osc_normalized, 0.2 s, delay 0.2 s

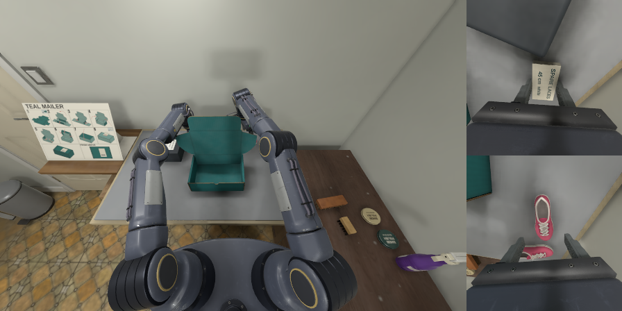R 690 -80 1005, 8 -19 -98, 92 38 0, 82. L 713 209 926, 7 -20 -98, 95 32 1, 47. Base. Head 0 50. Camera 52 1 1586, 64 0 -77, 0 -100 0

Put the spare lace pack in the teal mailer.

[0.000, 0.000, 0.000, 0.000, 0.000, 0.000, -0.49, -0.105, -0.011, 0.151, 0.000, 0.000, 0.000, 0.50, 0.000, 0.000, 0.000, 0.000, 0.000]
